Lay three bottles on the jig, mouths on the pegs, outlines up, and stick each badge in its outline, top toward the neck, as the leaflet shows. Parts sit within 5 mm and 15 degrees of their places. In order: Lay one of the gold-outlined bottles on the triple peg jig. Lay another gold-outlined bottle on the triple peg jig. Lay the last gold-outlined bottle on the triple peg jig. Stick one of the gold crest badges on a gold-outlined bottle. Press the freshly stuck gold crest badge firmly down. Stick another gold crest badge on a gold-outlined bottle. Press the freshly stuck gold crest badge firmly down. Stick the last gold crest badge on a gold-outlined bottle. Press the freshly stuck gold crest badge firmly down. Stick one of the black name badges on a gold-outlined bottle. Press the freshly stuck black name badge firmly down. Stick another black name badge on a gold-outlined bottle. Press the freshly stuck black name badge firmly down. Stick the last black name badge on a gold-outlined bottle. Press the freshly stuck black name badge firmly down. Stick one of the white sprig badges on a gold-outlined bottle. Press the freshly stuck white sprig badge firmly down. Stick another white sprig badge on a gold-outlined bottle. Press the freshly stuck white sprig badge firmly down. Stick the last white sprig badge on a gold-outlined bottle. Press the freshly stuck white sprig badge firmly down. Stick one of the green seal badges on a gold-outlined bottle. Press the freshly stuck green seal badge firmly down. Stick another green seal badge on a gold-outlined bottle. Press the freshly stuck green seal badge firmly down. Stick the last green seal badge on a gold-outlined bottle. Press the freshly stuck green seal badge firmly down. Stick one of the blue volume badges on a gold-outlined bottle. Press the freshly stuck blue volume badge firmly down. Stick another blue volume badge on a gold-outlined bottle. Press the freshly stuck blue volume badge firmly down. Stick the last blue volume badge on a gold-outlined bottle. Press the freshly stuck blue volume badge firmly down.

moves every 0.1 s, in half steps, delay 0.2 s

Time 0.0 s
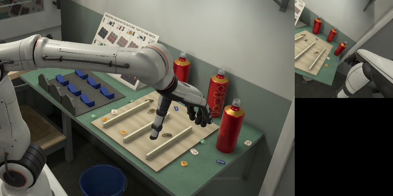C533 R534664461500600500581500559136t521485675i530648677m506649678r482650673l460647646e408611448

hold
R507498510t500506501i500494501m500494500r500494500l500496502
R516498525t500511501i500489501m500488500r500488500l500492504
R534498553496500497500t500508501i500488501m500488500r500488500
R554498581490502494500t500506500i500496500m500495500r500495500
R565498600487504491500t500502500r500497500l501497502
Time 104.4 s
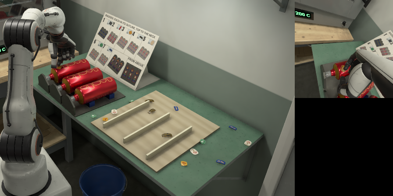C533 R407710627497597477511523597015t524541655i524593657m509562605r486557594l469556585e409618507

R538442458501564497500t500499500
R546458452503568496500
R550472446502570495500
R549488444499572494500
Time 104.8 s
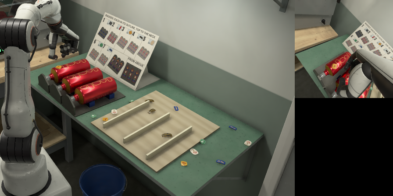C533 R412696621489598482549521585021t524537655i524596656m509562605r486557594l469556585e409615499

R550496446499574494500
R545504450499572494500
R541508452497572493500
R540512454495574494500
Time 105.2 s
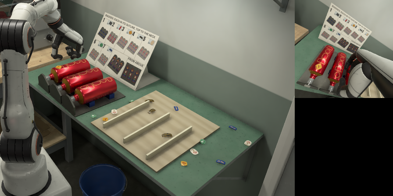C533 R423692610484598493587517546021t524537655i524596656m509562605r486557594l469556585e409613492

R539512457495576494500
R535516457495576494500
R535518457495578494500
R536518459495576494500
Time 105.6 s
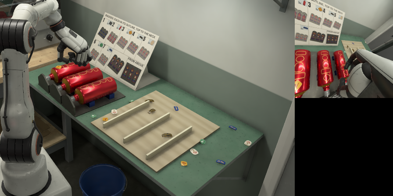C533 R431694601486599502599514492021t524537655i524596656m509562605r486557594l469556585e409613494

R535518461493574494500
R534520460494578496500
R534522460494578496500
R534522460493576499500
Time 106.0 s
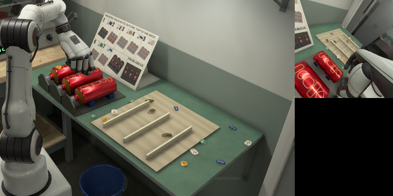C533 R439698593492599507578510439021t524537655i524596656m509562605r486557594l469556585e410616502

R535522461493576499500
R539524460493578499500
R539526457493578499500
R540528454494576501500
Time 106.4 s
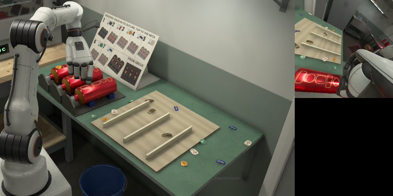C533 R447703585498600506531507405021t524537655i524596656m509562605r486557594l469556585e416619510

R542528454495574503500
R545534450495574503500
R545538450496572502500
R547544449497570504500
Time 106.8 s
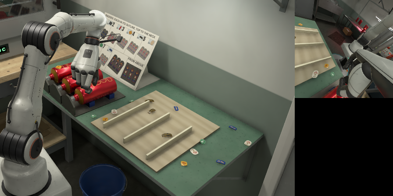C533 R456709575501600502472502404021t524537655i524596656m509562605r486557594l469556585e424622512

R547548449499568503500
R539552457499558503500
R529550467501544502500
R517540479501526502500
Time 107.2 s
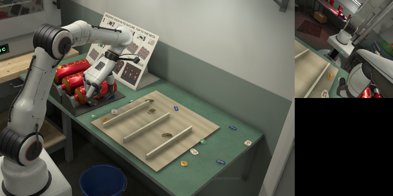C533 R466719565500600498426499433021t524537655i524596656m509562605r486557594l469556585e434623509

R506526489
R500512496502500499500
hold
hold
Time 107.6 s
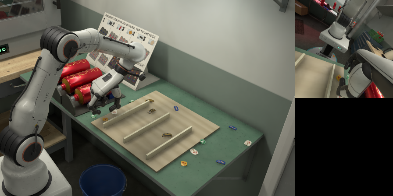C533 R470728560498600498413497451021t524537655i524596656m509562605r486557594l469556585e439624508

hold
hold
R500508500502502499500
R502518504502504499500
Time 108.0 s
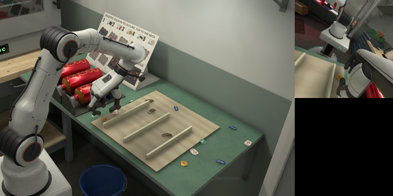C533 R471729560498600498413498451021t524537655i524596656m509562605r486557594l469556585e439624508

R502532504502504499500
R503540501502504499500
R500534500
R499522498
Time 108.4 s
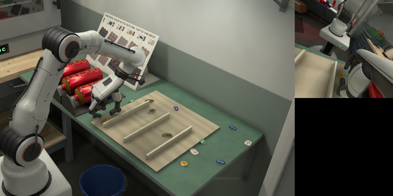C533 R471734561499600499412498453021t524537655i524596656m509562605r486557594l469556585e440625509

R499510498
hold
hold
Rt501503500i500498501
Rt501508500i501493501
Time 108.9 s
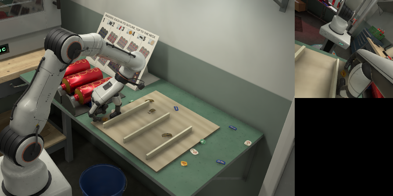C533 R471738561499600499411499454021t524537654i524596656m509562605r486557594l469556585e441626511

Rt500512500i501489501
Rt500499500i500501500
Rt500500499i500500499m500500498r500500499l501500499
Rt500501499i500498499m500499495r500500496l501501496
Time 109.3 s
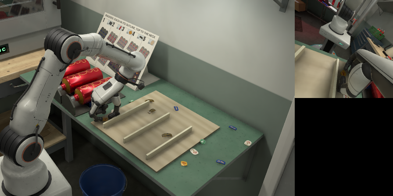C533 R471738561499600499411498454008t524546654i525588656m509562605r486557594l469556585e441626511

Rt500504499
Rm500500495r500500496l501501496
Rt501504500i501497500m500500495r500500496l501501497
R500496496i500497500r500501496l501501497
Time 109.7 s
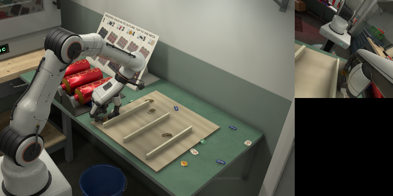C533 R471739561499600499411499454007t524546653i525587654m509561601r486557590l470557581e441626511

R498482496m500500496r500501496l500501497
R499464498500496500500t500504499i500496499m500500496r500501496l500500497
R495444503500474500500i501495499m500500496r500501496l500501497
R492438506500450500500t500505498m500501496r499501496l500501497
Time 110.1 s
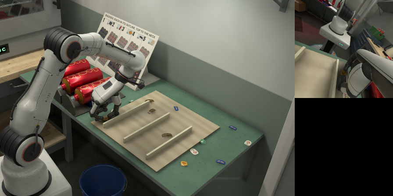C533 R471736561499600499411499454005t525547654i525586655m509561595r486558585l470558577e441626510

R487440510500436500500i501495498r499501497l500501497
R484446514497432499500m500502498r499502498
R482452517497430499500i501494497m500502498
R480458518497428499500r500502499
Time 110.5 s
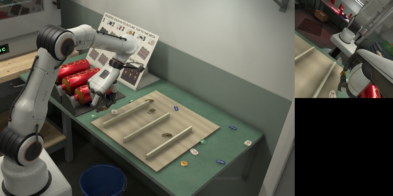C533 R469723563499600500435500424005t524548654i525586656m509562590r486559581l469559573e435624510

R480462518497428499500
R478466519497426499500
R478470519499428498500
R478474519499428498500
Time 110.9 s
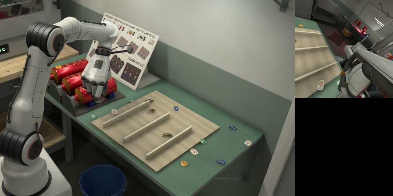C533 R465714568499600500485499401006t524548654i525586656m509564589r486560580l469559572e427622510

R480476518499428498500
R476476520499428498500
R476478520499430498500
R475480523501428497500
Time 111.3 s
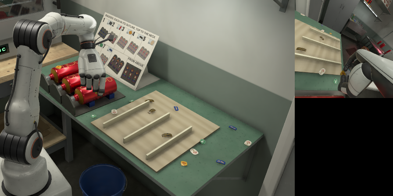C533 R461709572500600499540499408006t524548654i525586656m509564589r486561580l469559572e419618506

R474482524502428499500
R473482526502428499500
R470482530502430499500
R466486531502428499500
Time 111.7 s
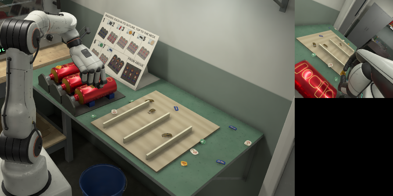C533 R455705578501600499582498443006t524548654i525586656m509564589r486561580l469559572e412614496

R463496535502430499500
R465510534503436501500
R473524526503446501500
R484534517504456500500
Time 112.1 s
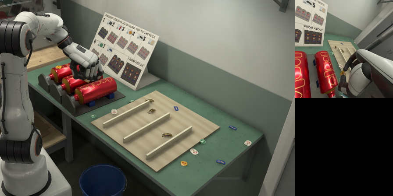C533 R448704586502600499600498493006t524548654i525586656m509564589r486561580l469559572e410611485

R490532507505476502500
R496524500504492503500
R502514499
hold
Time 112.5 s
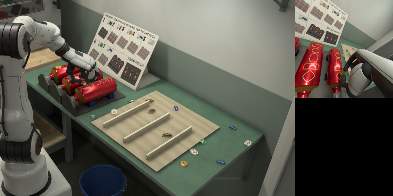C533 R444711590502600500598498520006t524548654i525586656m509564589r486561580l469559572e409611481

R501498497
hold
hold
hold
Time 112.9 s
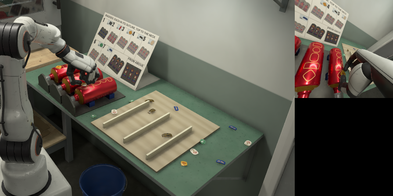C533 R444712590502600500598498521006t524548654i525586656m509564589r486561580l469559572e409611481

R499506498
R499512498500502500500t501504499i501496498
R500514500t500501500i500498500
R500514500503502501500t500499500i500501500
Rt500498500i500502500
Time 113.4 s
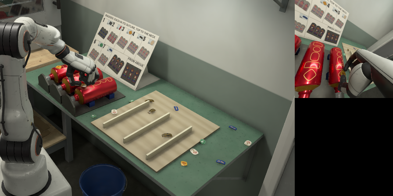C533 R444714590502600500598498520006t524548654i525586656m509564589r486561580l469559572e409611482

Rt500497500i500503500
Rt500496500i499504500m500499502r500499501l500499501
R498496496499500503500t500495500i499505500m500499508r500500505l501497504
R494484496498500510500m500497511r500498505l501497508
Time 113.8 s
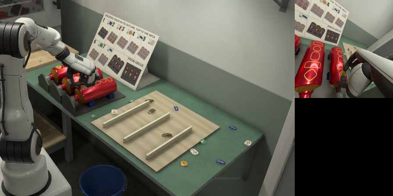C533 R444715590501600501598498519010t524545654i525588656m509564589r486561580l469559572e409611482

R484472494495500518500m500498511r500498509l500499506
R470480492493500523500m499500508r500498507l500499503
R462494489494500525500r500499507l501500502
R475504494495500522500m500501503r500500503l501500502
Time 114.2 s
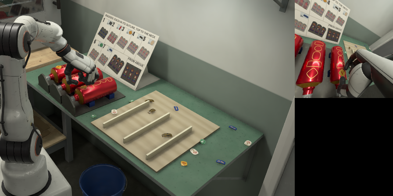C533 R440712589492600499598508519015t524541654i524592656m509561601r486558588l469556580e410611481

R494506496497500517500m500500502r500500503l501500502
R502510499l500500503
R501510497
Rl500500502
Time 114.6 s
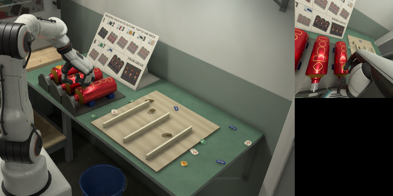C533 R435713588478598496596522518015t524541654i524593656m509562605r486557593l470556582e410611481

hold
R503494496
R504486494i499501501
R506490490501500502500
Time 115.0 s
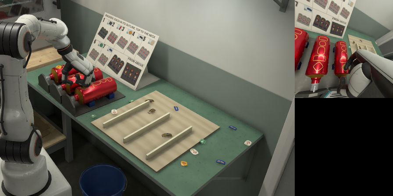C533 R435713588478598496596522519015t524541654i525592656m509562605r486557594l469556584e410611482

R508498489
R506508493
R503510496i500499500
R501508497
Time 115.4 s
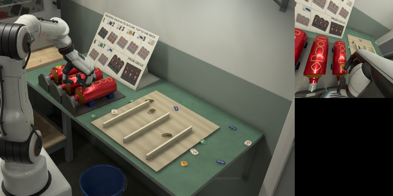C533 R436712587477597496596523519016t524541654i524593657m509562605r486557594l469556584e410611480

hold
Ri500501501
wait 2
R502498495
R508492489498498501500t500497500i499505501
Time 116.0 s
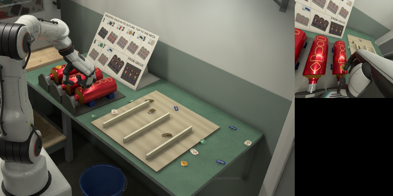C533 R437713587478597496596522519015t524541654i525592656m509562605r486557594l469556584e410611480

R536486472495496504500t500496501i499506501
R563482455493494508500i499503500
R585488442488488512500t500498500
R597498434485484516500
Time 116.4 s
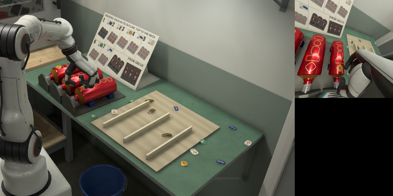C533 R442712583476597493595525520020t524538655i524597657m509562605r486557594l469556584e410610478

R599506433486482518500
R598510432489478519500
R595512433494476520500
R595512433497476521500
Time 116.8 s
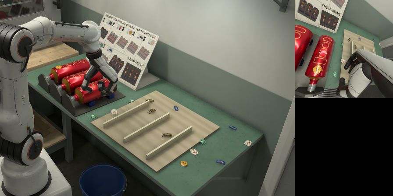C533 R462711568465592481587539529022t524536654i524597657m509562605r486557594l469556584e412610477

R590514433502474519500
R590514433507470519500
R586514433514470516500
R586514433519470511500
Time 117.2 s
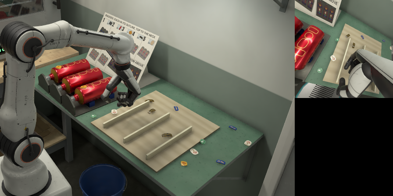C533 R482714553454585472572553545022t524536654i524597657m509562605r486557594l469556584e419611481

R587514430522470505500
R585516431527472501500
R584514429530474493500
R585514427529474486500
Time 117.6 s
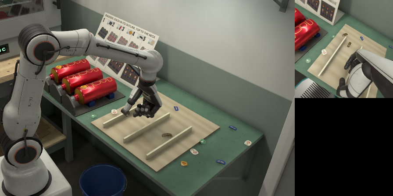C533 R501718539453585474554550567022t524536654i524597657m509562605r486557594l469556584e429613483

R584514425528478480500
R584516425526482476500
R588518423523484474500
R588520423519486471500
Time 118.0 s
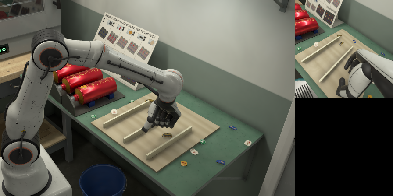C533 R521722524466593487544528586022t524536654i524597657m509562605r486557594l469556584e438615479

R589522422514490469500
R589524425510492469500
R576526436507494472500
R558522450503498479500
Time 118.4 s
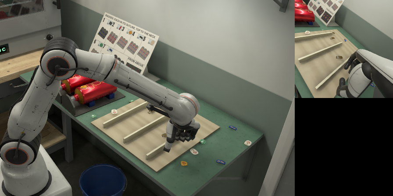C533 R543726507488599498539506592022t524536654i524597657m509562605r486557594l469556584e447618473

R535516470501500488500
R516510486
hold
R498500501
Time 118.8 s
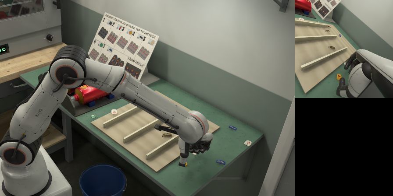C533 R555731498499600502537499593022t524536654i524597657m509562605r486557594l469556584e454622469

hold
hold
hold
hold
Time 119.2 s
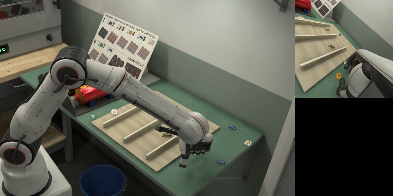C533 R555732498500600501537499593022t524536654i524597657m509562605r486557594l469556584e455623469

hold
R495498503
hold
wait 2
R497506499499494498500
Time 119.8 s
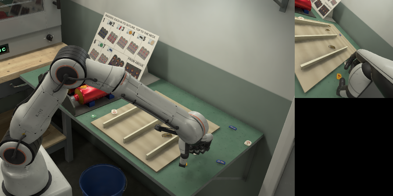C533 R555732498500600501537499593022t524536654i524597657m509562605r486557594l469556584e454622469

R497514499499488498500
R498530501502484499500
R498542501502480499500
R497538499500486500500
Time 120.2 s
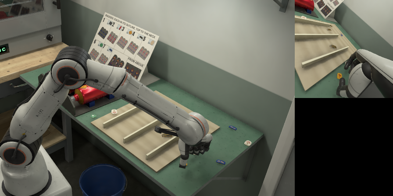C533 R555733498501600501533499594022t524536654i524597657m509562605r486557594l469556584e456623469

R497524499500494500500
R498510501
hold
Rt500506501i500495501
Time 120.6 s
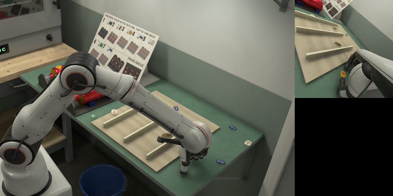C533 R555741498501600502523498597021t524537654i524596656m509562605r486557594l469556584e461627468

Rt500512501i501490501
Ri501489501
Rt500500499i500500499r500500499
Rt501501498i501498498m500500496r500500496l501500497
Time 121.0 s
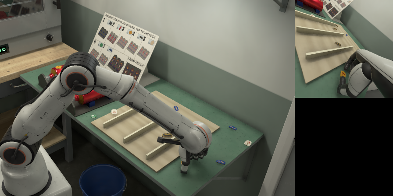C533 R555741499501600502523498597010t524544655i525590656m509562605r486557594l469556584e461627468

Rt501505497i501495497l501501496
Ri501493498m500500495r500500496
Rt501506499i501494499m500500495r500500496l501501496
Rt501507498i501493498r500500496
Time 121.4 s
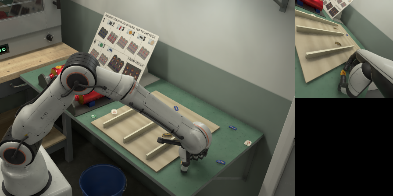C533 R555741498501600502523498597006t525547652i526587654m509562601r486557590l470556581e461627468

R496494500m500500496r500501496l500501497
R492480502i501492498m500500496r500501496l500501497
R482458513500496500500t500508497m500500496r499501496l500501497
R464436530500488500500t500507498i501493498m500500496r499501496l500501497
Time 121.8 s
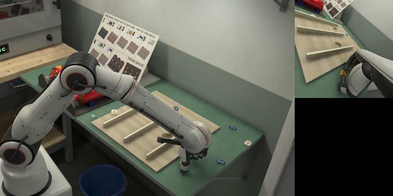C533 R554740498501600501523498597005t525548653i526586655m509562596r486558586l470558577e461627468

R442430550500482500500t500504499i501496498m500501497
R423436567500478500500t499502500i500498499m500501501r500501500l500499501
R412448577501474502500m500500503r500500503l501499503
R408458581499470503500t500502499m500500504r500500504l501499503
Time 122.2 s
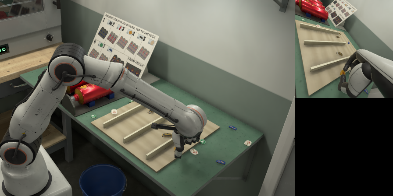C533 R545727507502600502513498599005t525548654i526586656m509562591r486559581l469559574e453621471

R404466583499468503500m500500503l501499502
R402472584501466502500m500500503r500500502
R404476583502464504500l500499501
R403480585502460504500
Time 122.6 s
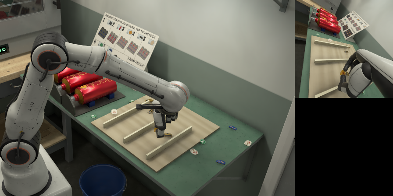C533 R525719525502600501491499600005t524548654i525586656m509562596r486559585l470557577e439615475

R400484587500456504500
R402486584500454504500
R403486585502452504500
R405488585502454504500
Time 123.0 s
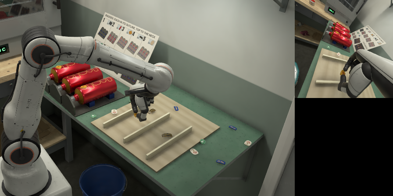C533 R504715543501600500460500592005t525548654i525586656m509562597r486558586l469557578e432613479

R404490583502454504500
R401490584502454504500
R402490584502456504500
R404492583502458504500
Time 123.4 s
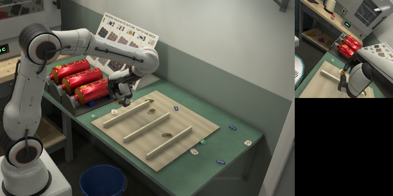C533 R483713562501600500431500572005t525548654i525586656m509562597r486558586l469557578e430614484

R403492585502460504500
R403492585502462504500
R400492587502464504500
R401494584501468502500t500503499i501496498
